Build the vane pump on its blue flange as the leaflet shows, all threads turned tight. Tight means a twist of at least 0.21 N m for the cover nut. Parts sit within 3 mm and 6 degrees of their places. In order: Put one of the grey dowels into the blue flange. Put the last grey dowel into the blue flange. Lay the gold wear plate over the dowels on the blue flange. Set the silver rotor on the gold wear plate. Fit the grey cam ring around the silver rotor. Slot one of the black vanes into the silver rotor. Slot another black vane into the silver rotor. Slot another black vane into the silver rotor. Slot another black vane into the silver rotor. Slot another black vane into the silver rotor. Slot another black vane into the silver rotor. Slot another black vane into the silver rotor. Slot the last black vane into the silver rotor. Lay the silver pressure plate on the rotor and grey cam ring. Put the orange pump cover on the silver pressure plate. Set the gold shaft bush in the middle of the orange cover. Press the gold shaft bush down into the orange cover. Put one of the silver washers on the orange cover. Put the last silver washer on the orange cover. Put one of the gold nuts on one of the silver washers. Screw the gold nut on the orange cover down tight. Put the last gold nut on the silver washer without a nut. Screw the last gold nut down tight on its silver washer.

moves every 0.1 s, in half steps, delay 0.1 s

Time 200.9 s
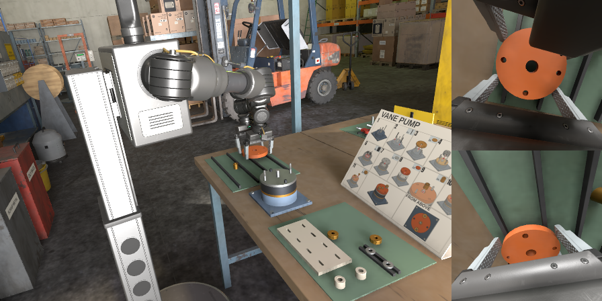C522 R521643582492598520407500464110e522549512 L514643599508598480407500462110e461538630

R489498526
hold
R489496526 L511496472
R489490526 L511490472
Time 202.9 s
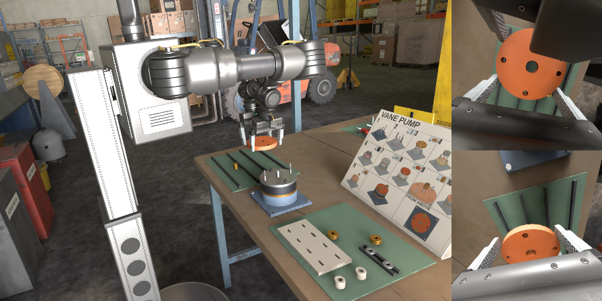C522 R527616537493598519407500464110e554529473 L520616555507598482407500462110e479523613

R498478438 L521478385e538498439
R499480436e519494415 L523478385e539498435
R499480436e515492413 L523478383e537500435
R499482436e511492412 L523480383e535502433
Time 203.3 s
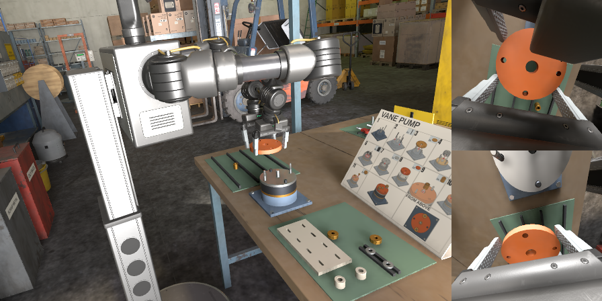C522 R530613520493598519407500465110e558527456 L523613537507598482407500463110e487522600

R497488436e506498408 L521484383e531508431
R499486436e504496404 L521484383e529506429
R499488436e496500406 L521486383e525506425
R499490436e490500404 L521486383e523506425
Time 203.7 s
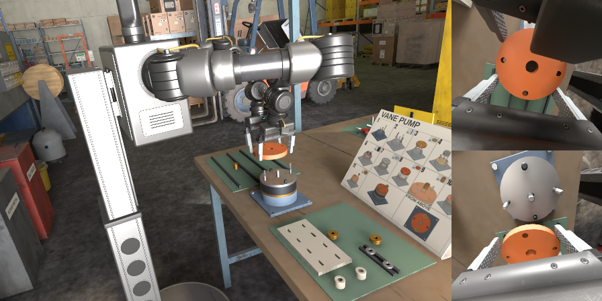C522 R532611502493598519406500465110e559525438 L525611520507598482407500463110e494522586

R496494440 L521490387e519510427
R496494444 L520490393e515508431
R496498458 L518494405
R493502472 L515498419
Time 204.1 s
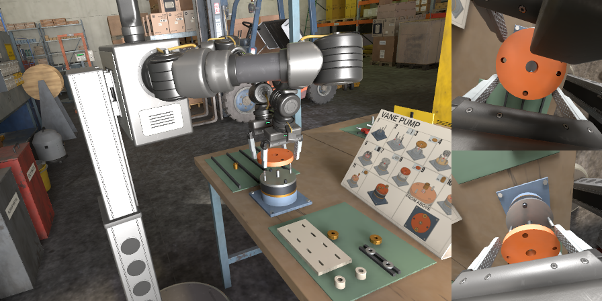C522 R534611486493598519406500465110e557524420 L527611503507598482407499463110e498522570

R492502490 L515500437
R490506506 L512504452
R487504518 L509502466
L509498470
